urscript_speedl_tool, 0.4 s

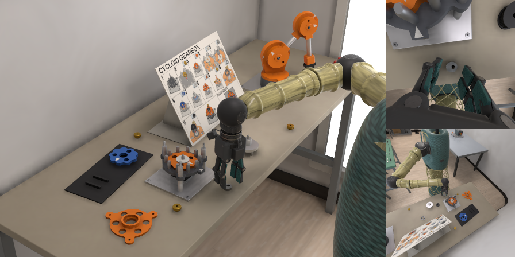R 119 992 1368, 0 100 0, 85 0 52, 48. Base. Camera 1888, 1 51 86, 100 -1 0

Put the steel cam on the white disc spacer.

speedl(in_tool([0.010, 0.001, 0.037, 0.00, 0.00, 0.00]), a=5)
rq_move(147)
set_base([0.000, 0.000, 0.000])
